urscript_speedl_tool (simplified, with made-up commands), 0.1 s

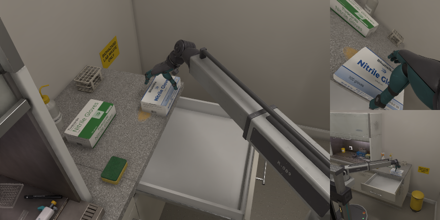R -65 781 958, 0 100 1, -94 -1 33, 93, tips 15 -24 116, 21 116 111, 4 118 115, -12 118 111, -28 113 90. Camera 1015, -4 70 71, 100 6 0

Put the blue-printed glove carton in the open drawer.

speedl(in_tool([0.000, 0.002, 0.086, 0.00, 0.00, 0.00]), a=5)
rq_move(0)
set_thumb([0.000, 0.000, 0.000])
set_index([0.000, 0.000, 0.000])
set_middle([0.000, 0.000, 0.000])
set_ring([0.000, 0.000, 0.000])
set_little([0.000, 0.000, 0.000])
